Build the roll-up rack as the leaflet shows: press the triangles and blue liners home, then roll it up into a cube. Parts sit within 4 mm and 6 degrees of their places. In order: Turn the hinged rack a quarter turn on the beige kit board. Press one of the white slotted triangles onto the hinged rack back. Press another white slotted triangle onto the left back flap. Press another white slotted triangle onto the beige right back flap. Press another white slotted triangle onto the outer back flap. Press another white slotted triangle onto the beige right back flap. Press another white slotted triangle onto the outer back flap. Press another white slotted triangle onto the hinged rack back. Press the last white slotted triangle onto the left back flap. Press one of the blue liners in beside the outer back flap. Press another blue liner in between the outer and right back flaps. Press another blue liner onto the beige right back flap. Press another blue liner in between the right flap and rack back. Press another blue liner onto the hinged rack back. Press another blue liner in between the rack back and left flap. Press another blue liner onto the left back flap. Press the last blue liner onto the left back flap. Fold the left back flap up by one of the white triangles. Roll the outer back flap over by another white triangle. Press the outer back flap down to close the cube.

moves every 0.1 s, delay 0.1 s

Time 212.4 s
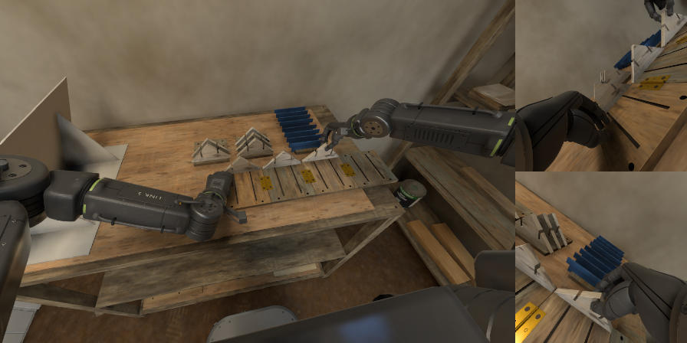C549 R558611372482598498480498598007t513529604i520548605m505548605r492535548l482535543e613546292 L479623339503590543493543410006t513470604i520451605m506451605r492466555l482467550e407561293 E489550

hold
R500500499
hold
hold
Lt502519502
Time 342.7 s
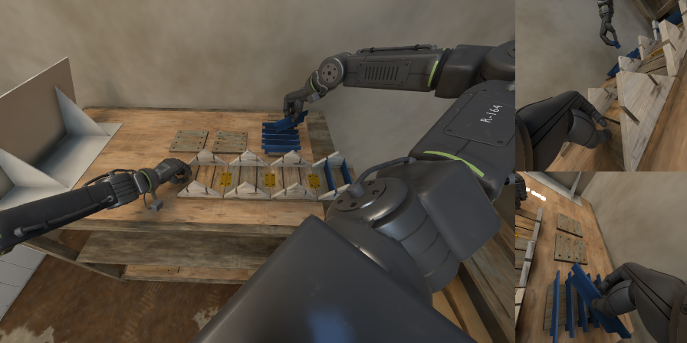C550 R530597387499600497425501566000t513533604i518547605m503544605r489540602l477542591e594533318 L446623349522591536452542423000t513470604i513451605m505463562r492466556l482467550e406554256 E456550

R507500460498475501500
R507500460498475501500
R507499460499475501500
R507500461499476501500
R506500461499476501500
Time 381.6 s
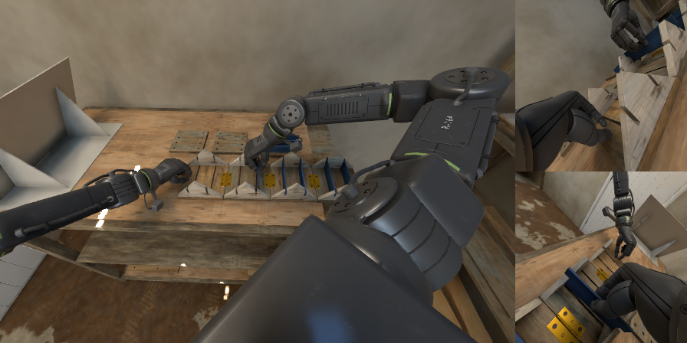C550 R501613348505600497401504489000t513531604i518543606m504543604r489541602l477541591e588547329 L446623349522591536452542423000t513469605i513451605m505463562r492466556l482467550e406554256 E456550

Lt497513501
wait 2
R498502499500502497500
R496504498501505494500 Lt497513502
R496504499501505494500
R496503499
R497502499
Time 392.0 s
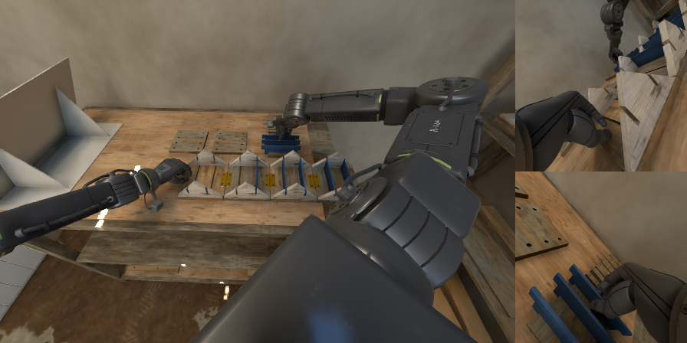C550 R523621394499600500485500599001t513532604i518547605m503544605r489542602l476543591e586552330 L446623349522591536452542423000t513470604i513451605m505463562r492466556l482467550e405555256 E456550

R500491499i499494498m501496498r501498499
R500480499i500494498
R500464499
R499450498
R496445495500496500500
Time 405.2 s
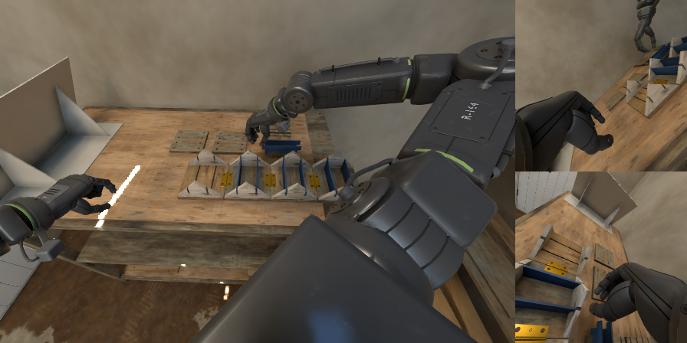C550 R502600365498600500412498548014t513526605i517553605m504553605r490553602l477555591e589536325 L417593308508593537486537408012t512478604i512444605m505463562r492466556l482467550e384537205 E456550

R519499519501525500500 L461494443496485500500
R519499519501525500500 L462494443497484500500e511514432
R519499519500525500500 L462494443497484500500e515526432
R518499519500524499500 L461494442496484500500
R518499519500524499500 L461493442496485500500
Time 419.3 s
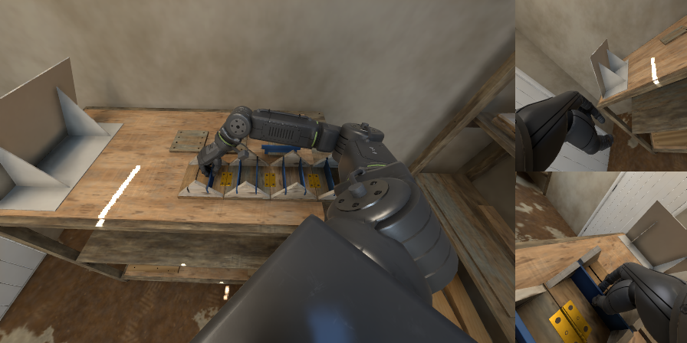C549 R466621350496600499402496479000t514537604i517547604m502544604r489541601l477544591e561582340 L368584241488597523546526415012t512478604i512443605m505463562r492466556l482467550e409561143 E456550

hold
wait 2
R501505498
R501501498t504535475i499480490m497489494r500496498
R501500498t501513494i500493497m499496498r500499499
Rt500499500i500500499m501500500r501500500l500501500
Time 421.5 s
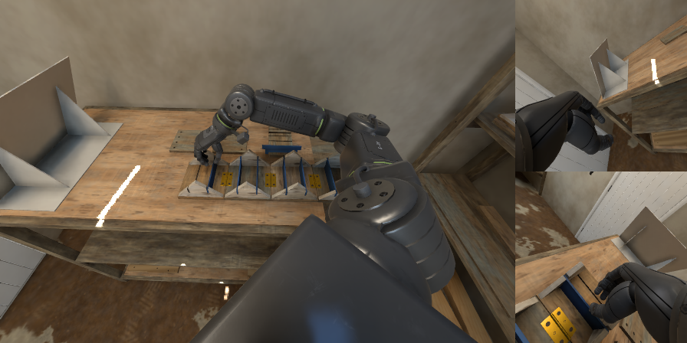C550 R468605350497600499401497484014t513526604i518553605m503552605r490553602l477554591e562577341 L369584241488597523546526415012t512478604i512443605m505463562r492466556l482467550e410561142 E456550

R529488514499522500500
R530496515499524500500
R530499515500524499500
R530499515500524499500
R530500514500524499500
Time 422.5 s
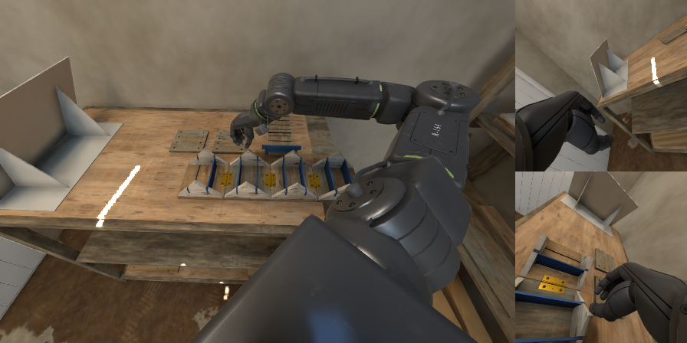C550 R492600363498600500414498550014t513526605i518553605m503552605r490553602l477554591e585554332 L369584241488597523546526415012t512478604i512443605m505463562r492466556l482467550e410561142 E456550

R530500515500524500500
R530499515500524500500
R530499514500524499500
R530499514500525499500
R530499515500525499500
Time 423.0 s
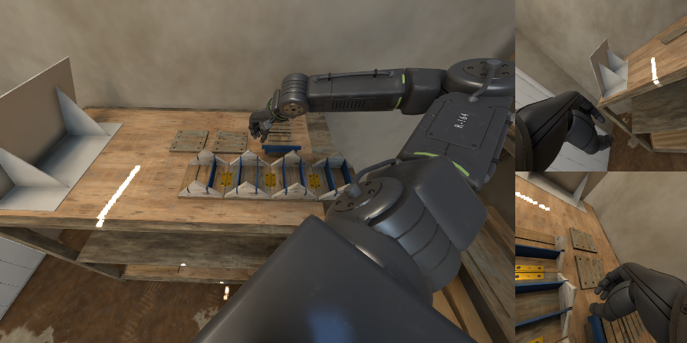C550 R504600370499600500437499577014t513526605i518553605m503552605r490553602l477554591e589543327 L369584241488597523546526415012t512478604i512443605m505463562r492466556l482467550e410561142 E456550

R531500515500525499500
R530500515500524499500
R530500515500524499500
R529503515500523500500
R525516512500520500500
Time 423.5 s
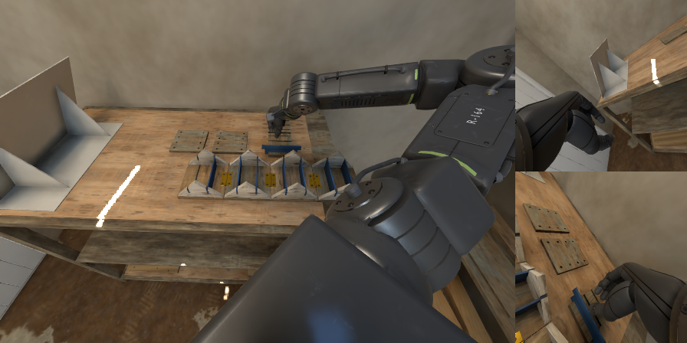C550 R516601376500600500468500595014t513526605i518553605m503552605r490553602l477554591e591538324 L369584241488597523546526415012t512478604i512443605m505463562r492466556l482467550e410561142 E456550

R520530509500516499500
R513535505500510499500
R507531502
R503519500
hold
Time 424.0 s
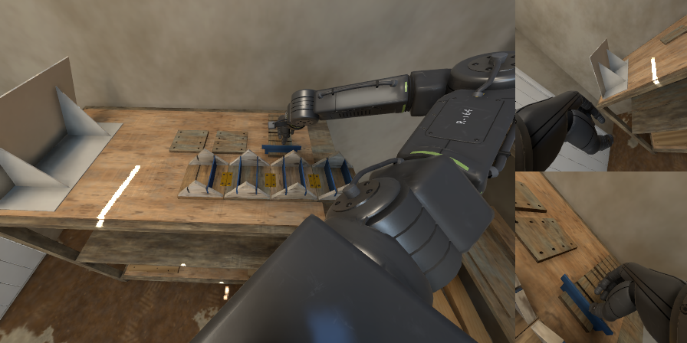C550 R523612379500600500485500599014t513526605i518553605m503552605r490553602l477554591e591540325 L369584241488597522546526415012t512478604i512443605m505463562r492466556l482467550e410561142 E456550

hold
hold
hold
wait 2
R500507499
R499515499
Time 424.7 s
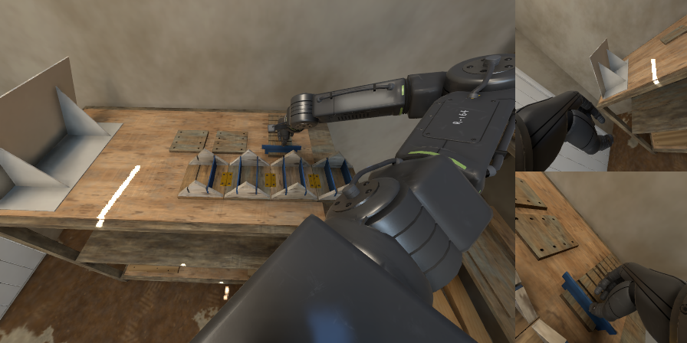C550 R523613379500600500485500599014t513526605i518553605m503552605r490553602l477554591e590541326 L369584241488597522546526415012t512478604i512443605m505463562r492466556l482467550e410561142 E456550

R499521499
R499521499
R500514499
hold
hold
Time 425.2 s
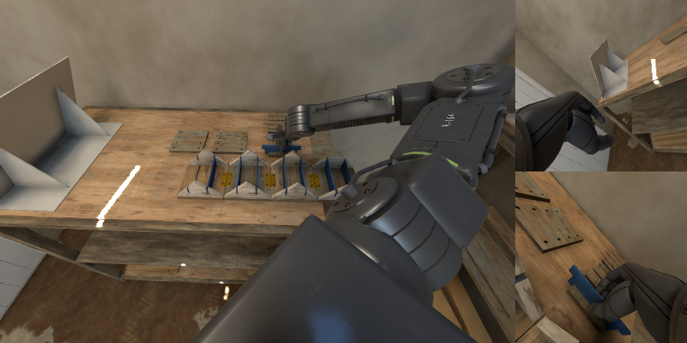C550 R522621379500600500485500599014t513526605i518553605m503552605r490553602l477554591e589545328 L369584241488597522546526415012t512478604i512443605m505463562r492466556l482467550e410561142 E456550

Rt500504500i500499501m500498501r500498500l500498500
Rt500506500i500497501m500495501r500496500l500496500
R501500500i500496500m500495500r500496500l500496500
Rt500506500i500494500m500494500r500496500l500496500
Rt500506500i500494500m500494500r500495500l500496500
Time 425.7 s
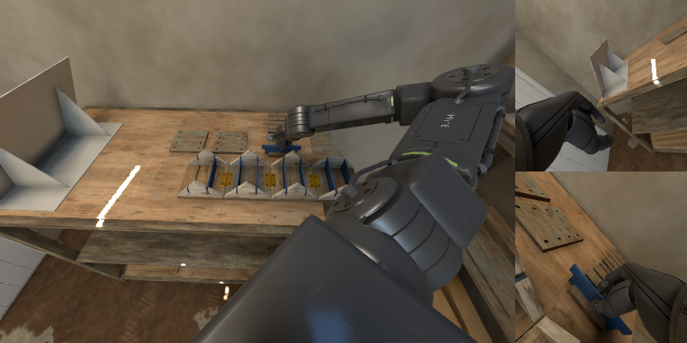C550 R522621379500600500485500599005t513532605i518550605m503548606r489549602l477550591e589546328 L369584241488597523546526415012t512478604i512443605m505463562r492466556l482467550e410561142 E456550

Ri500495500m500494500l500496500
Rt500505498i499498499m500499499r500494500l500494500
Rt500510496i499496498m500499498
Rt501514494i499494497m501498497
hold
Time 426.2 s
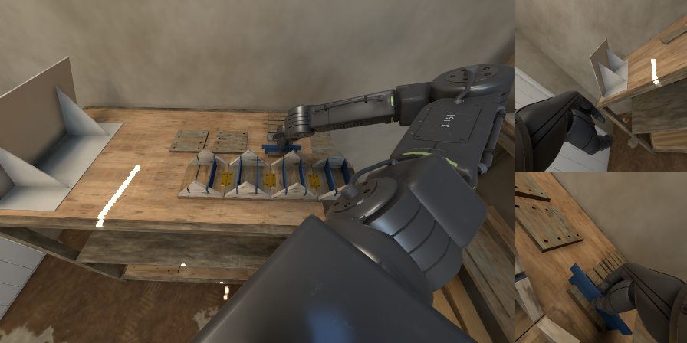C550 R523621379500600500485500599000t513534605i517548606m503546606r489543602l476543591e589546328 L369584241488597523546526415012t512478604i512443605m505463562r492466556l482467550e410561142 E456550

R500498499t501513495i500492497m500495498r501498499l501498500
R500490499r501497499
R500480499
R501464499
R500451498
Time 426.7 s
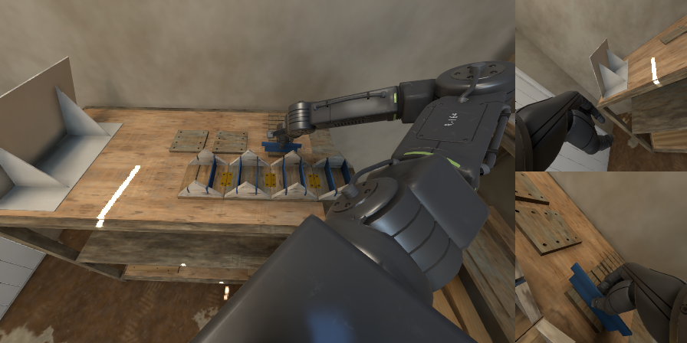C550 R522617379500600500485500599000t514535605i518548606m503545605r490542602l477541591e590544327 L369584241488597522546526415012t512478604i512443605m505463562r492466556l482467550e410561142 E456550

R494445496500496501500e506482489
R486449493500491501500e505490492
R477465490499485501500
R470481487499480501500
R465493485499477501500
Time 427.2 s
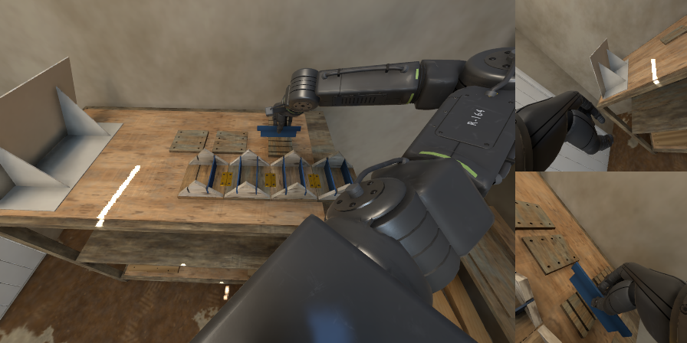C550 R517598377500600500474500597000t514534605i518548606m503544605r490542602l477541591e592539324 L369584241488597523546526415012t512478604i512443605m505463562r492466556l482467550e410561142 E456550

R463498484499476501500
R463500484499476501500
R463500484499476501500
R463499483499476502500
R463499483500476502500t499513495m501497499
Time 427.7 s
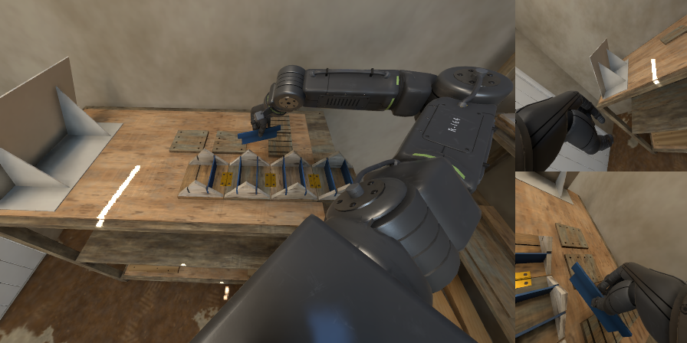C550 R501598371499600498443501582000t514534605i518548606m503544605r490542602l477541591e588547329 L369584241488597522546526415012t512478604i512443605m505463562r492466556l482467550e410561142 E456550

R463499484500476502500
R463500484499476501500
R463499484499476501500
R463500484499476501500
R462499483499476502500
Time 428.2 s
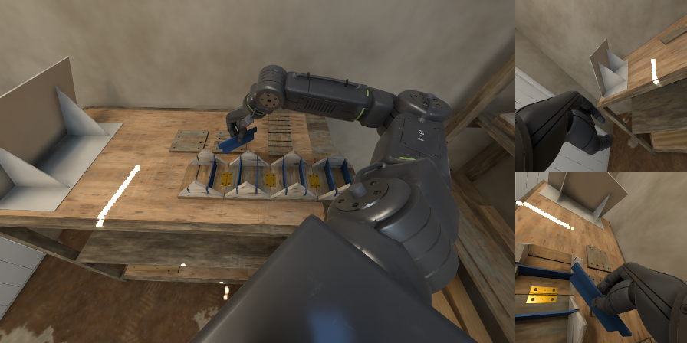C550 R486598364499600496418501557000t513534605i518548606m503545606r490542602l477541591e580561336 L369584241488597522546526415012t512478604i512443605m505463562r492466556l482467550e410561142 E456550

R462499483499476502500
R463499483499476501500
R463499484500476501500
R463499484500476501500e462515511
R463499484499476502500e463507511
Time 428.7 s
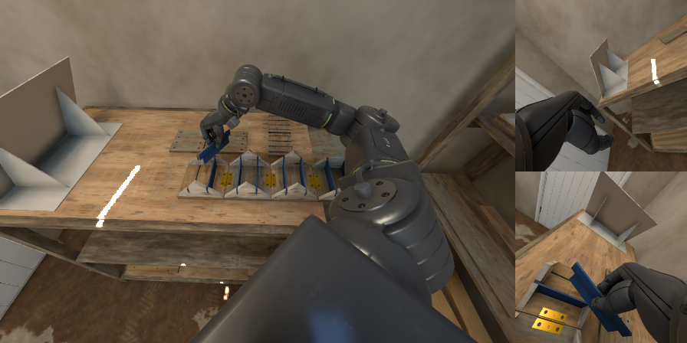C550 R470598358499600495403500526000t513534605i518548606m503545606r490542602l477541591e565573341 L369584241488597522546526415012t512478604i512443605m505463562r492466556l482467550e410561142 E456550

R463499484499476502500e462502511
R464500484499477502500e463499510
R467507485500479501500e465502507
R472514487500482501500e470506503
R482520491500488501500
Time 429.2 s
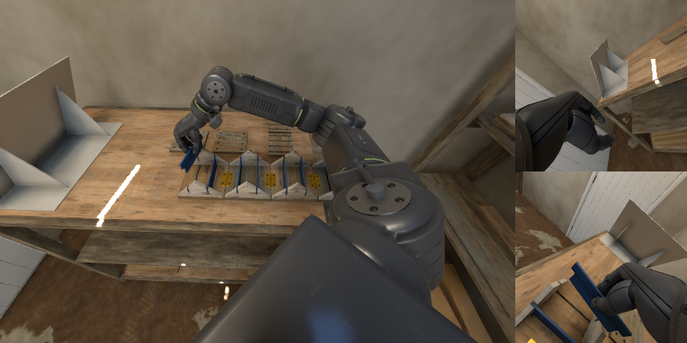C550 R454599351500600493400499492000t513534605i518548606m503545606r490542602l477541591e549575346 L369584241488597522546526415012t512478604i512443605m505463562r492466556l482467550e410561142 E456550

R491521495
R498515498
R501508500
hold
hold
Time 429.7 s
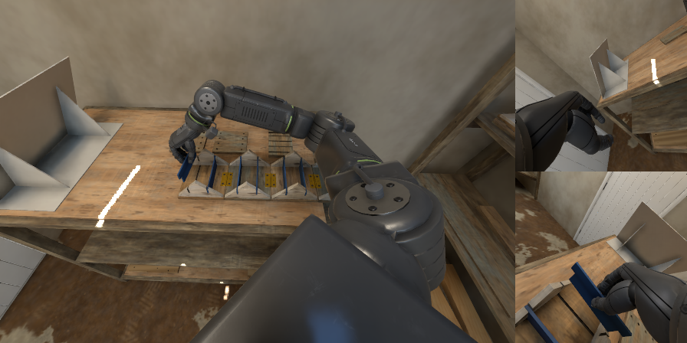C550 R451605350499600493401498484000t513534605i518548606m503545606r490542602l477541591e545578345 L369584241488597523546526415012t512478604i512443605m505463562r492466556l482467550e410561142 E456550

hold
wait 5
R502503499501497502500
R503507498502495504500
R503509498501495504500
R502509499500497503500
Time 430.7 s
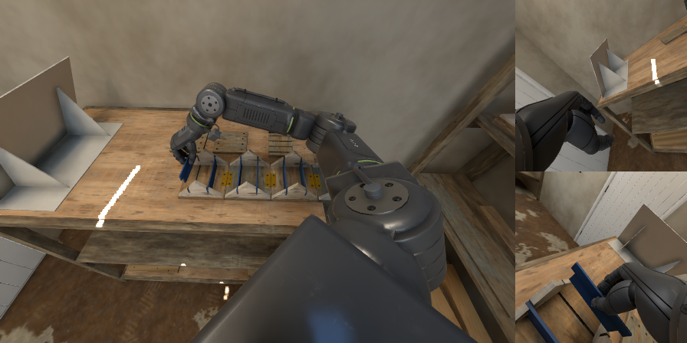C550 R451607350497600494402496481000t513534605i518548606m503545606r490542602l477541591e546578345 L369585241488597523546526415012t512478604i512443605m505463562r492466556l482467550e410561142 E456550

R501507500
R501505501
R501503501
R501501502
R501501501502500500500t499512495r500498499
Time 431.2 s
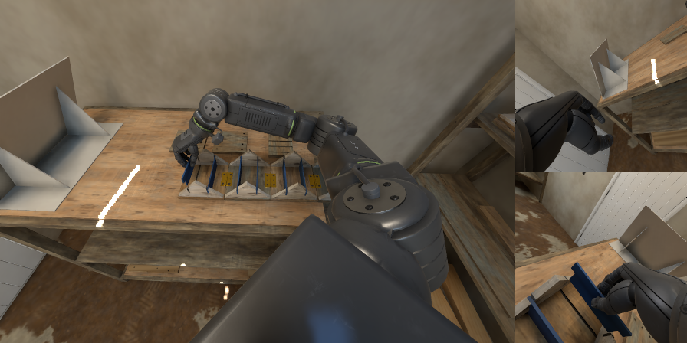C550 R451610350495600494402494480000t513534605i518548606m503545606r490542602l477541591e547580344 L369585241488597523546526415012t512478604i512443605m505463562r492466556l482467550e410561142 E456550

R501501499504500500500
R501503497506500500500
R501504497506500500500
R501506498
R501507498
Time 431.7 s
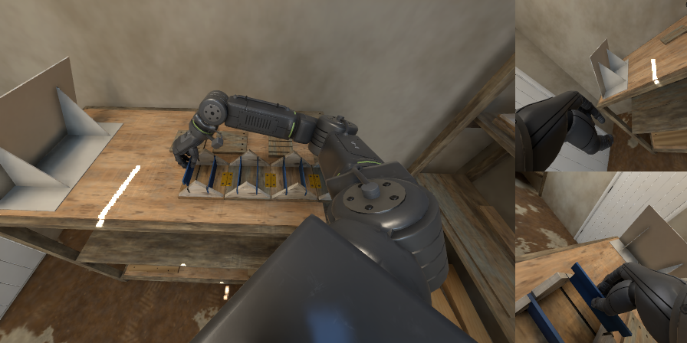C550 R451611350496600500402496479000t513534604i518548606m503545606r490541602l477541591e547580344 L369585241488597523546526415012t512478604i512443605m505463562r492466556l482467550e410561142 E456550

R501506499
R501504499
hold
hold
hold
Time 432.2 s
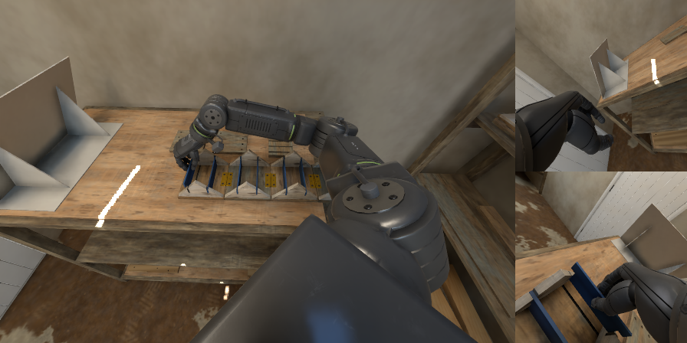C550 R451613350496600501402496479000t513534604i518548606m503545606r490541602l477541591e548581344 L369585241488597523546526415012t512478604i512443605m505463562r492466556l482467550e410561142 E456550

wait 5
R502502500501500504500
R503504500501500507500
R504505500500500507500
hold
R504502499
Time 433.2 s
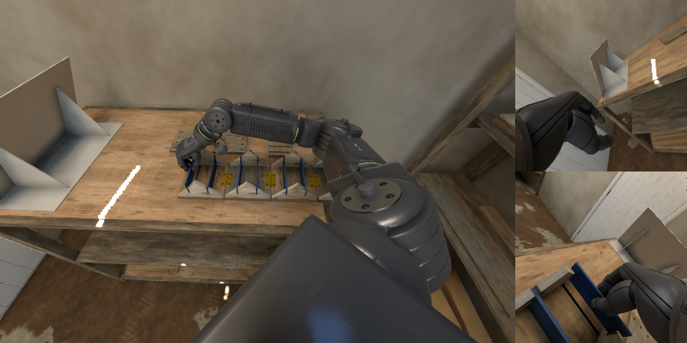C550 R451614350489599501403490479000t513534604i518548606m503545606r490541602l477541591e550582343 L369584241488597523546526415012t512478604i512443605m505463562r492466556l482467550e410561142 E456550

R504501499
R504502499
R503503500
R501505500500500497500
R500507500500500495500t498511496r500497498
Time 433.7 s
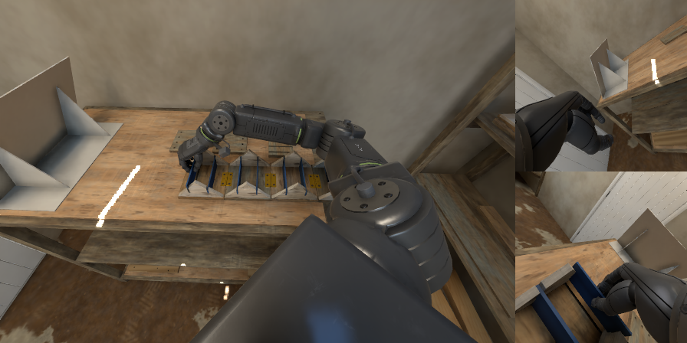C550 R452615350489599501403489479000t513535604i518548606m503545606r490542602l477541591e552582343 L369585241488597523546526415012t512478604i512443605m505463562r492466556l482467550e410561142 E456550

R500508500500500494500
R500508500
R500507500500500497500
R501506500
R501505500
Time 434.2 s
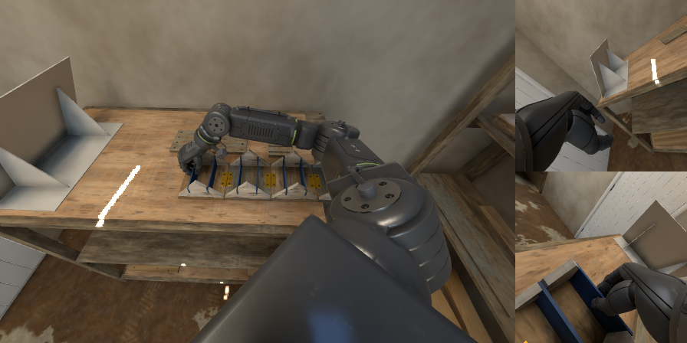C550 R452619350495600501402495479000t513534605i518548606m503545606r489541601l477541591e549583343 L369585241488597523546526415012t512478604i512443605m505463562r492466556l482467550e410561142 E456550

R501504500
R501503500
Rt499512496r501499500
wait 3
Rt501524489i499485494m500494497r501496498
Rt504538475i498477488m501489494r501494497
R501504499t507545464i497472483m501486492r501493496
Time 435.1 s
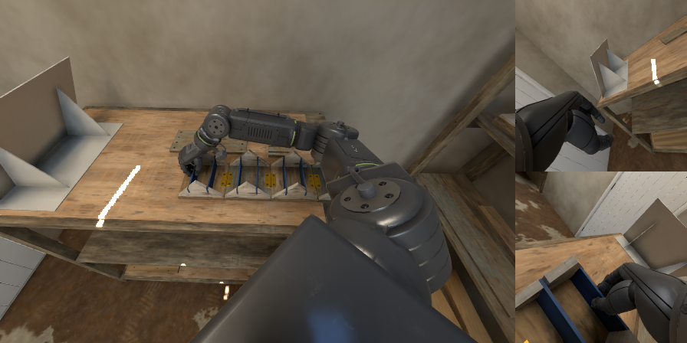C550 R452620350495600501402496479000t513534605i519547606m503544606r490541602l477541591e549583343 L369585241488597523546526415012t512478604i512443605m505463562r492466556l482467550e410561142 E456550

R501508499
R501510499i497472483
R501512500500500500500m500486492
hold
R501511500t508544462m501486491r501495498
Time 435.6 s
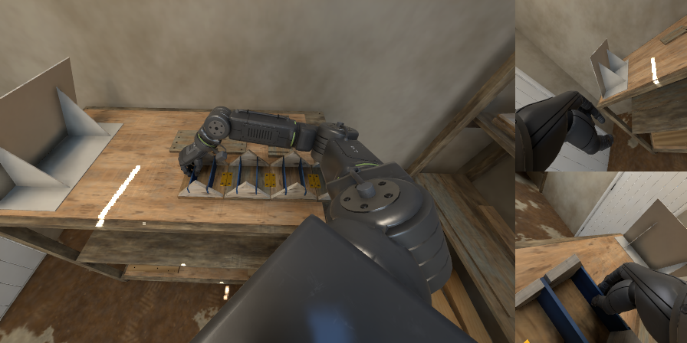C550 R452621350495600501402495479000t514536604i518547605m504544605r489541601l477541591e548584343 L369584241488597523546526415012t512478604i512443605m505463562r492466556l482467550e410561143 E456550

hold
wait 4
R500506499
R501501499t505536475i498478489m501489494
Rt501514494i499492497m500496498r501498499
R501501499t500499500i500501500m499500500r500501500
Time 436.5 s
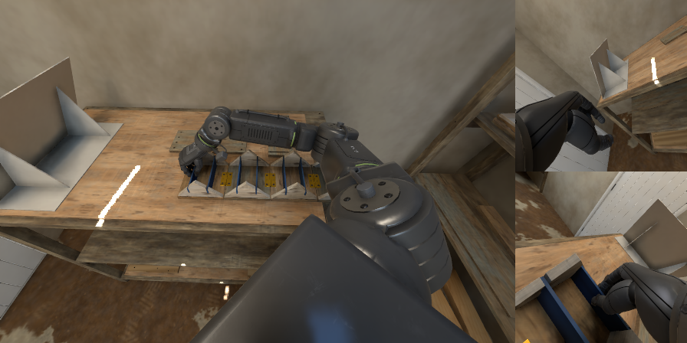C550 R452621350495600501402495479000t515536604i518547606m505544605r489541602l477541591e549584343 L369585241488597523546526415012t512478604i512443605m505463562r492466556l482467550e410561142 E456550

R501501499m498501500r500502500l500502500
Rt500499500i500502500m500502500r500503500l500503500
Ri500502500m500503500r500503500l500504500
Rt500494500i500505500m500506500r500507500l500505500
Rt499492500i500505500m500506500r500509500l499508500
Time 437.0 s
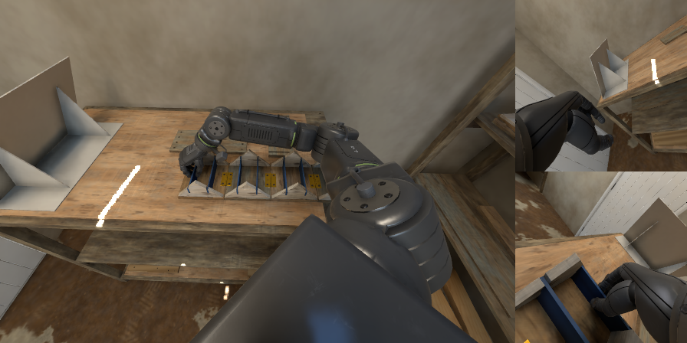C550 R452621350495600501402496479003t515533604i518550606m503547605r489544602l477544591e549584342 L369584241488597523546526415012t512478604i512443605m505463562r492466556l482467550e410561142 E456550

Rt498493500i500503500l500507500
Ri500499500l500507500
R501498499t499499500
R501490500
R501480500
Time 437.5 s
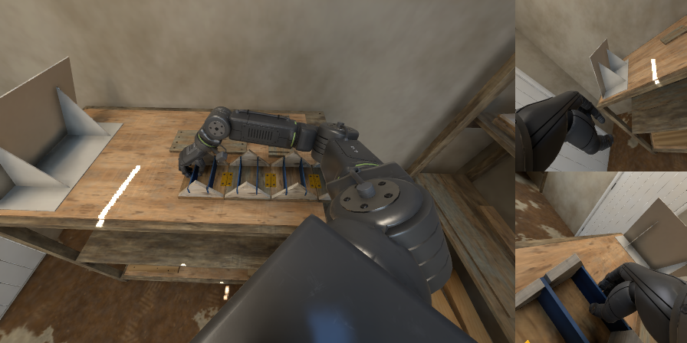C550 R452621350495600501402496479014t513526604i518552606m503552605r489553602l477554591e549584342 L369584241488597523546526415012t512478604i512443605m505463562r492466556l482467550e410561142 E456550

R501463500
R502449500500501500500t500498500i500503500m500503500r500503500l500503500
R510444501498505501500t500492500i500509500m500508500r500509500l500509500
R519445503496510503500t500487500i500514500m500514500r500512500l500512500
R529457505493515504500t500486500i500514500m500514501r500513500l500512500
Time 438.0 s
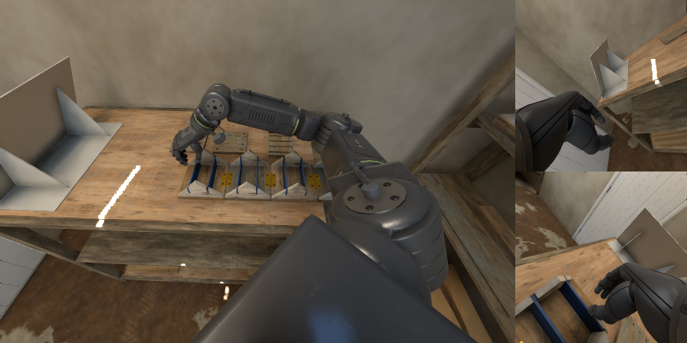C550 R454604350495600500402495482023t513521605i518557606m503557605r489558602l477560592e549578345 L369585241488597523546526415012t512478604i512443605m505463562r492466556l482467550e410561142 E456550

R536467506492519505500t500490500r500510500e543477495
R539475507491521506500m500505500
R540478507491521506500l500503500
R540479507490521506500
R540480507490521505500
